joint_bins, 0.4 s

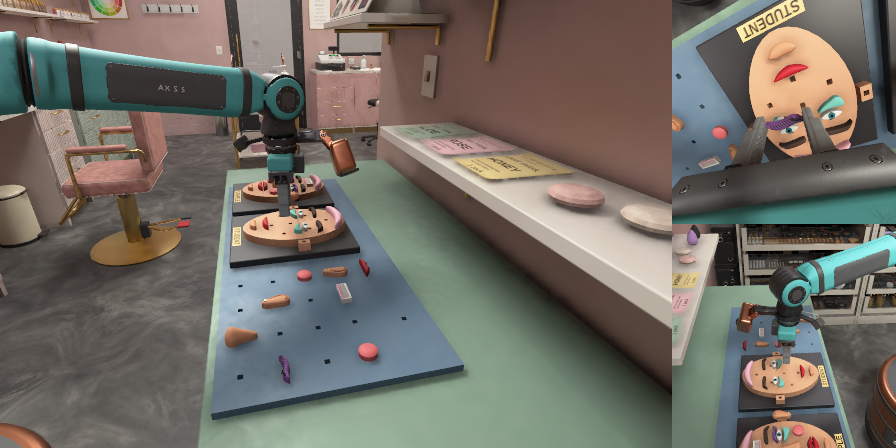R joints -29 19 80 0 81 30, 751 376 102, 0 -1 -100, 3 100 -1, 45. Camera 802 -376 418, 7 90 -43, 100 -8 -1

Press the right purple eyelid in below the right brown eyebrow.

121 147 103 128 134 135 80
